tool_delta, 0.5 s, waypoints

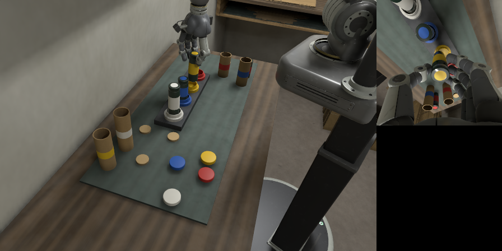R 51 529 990, -1 100 1, -56 -1 83, 37, tips 0 -29 176, 30 24 177, 0 31 179, -30 24 177. Base. Camera 720, 3 67 74, 100 -5 0

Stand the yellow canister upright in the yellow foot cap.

R497516511499500500485t500505498i500500500m500490498r500500500 B500500500
